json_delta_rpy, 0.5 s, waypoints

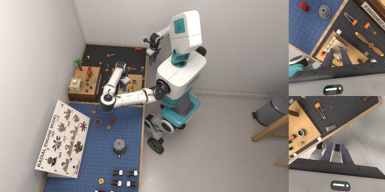R 349 -88 119, 0 0 -100, 0 -100 0, 34. L 340 264 98, -1 1 -100, 100 -8 -1, 30. Base. Camera -298 782 1314, 33 -41 -85, -73 -68 4

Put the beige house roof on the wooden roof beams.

{"left": {"position": {"x": -0.2, "y": 0.2, "z": -19.7}, "rotation": {"roll": -0.3, "pitch": -0.1, "yaw": 0.0}, "grip": 0.17}}
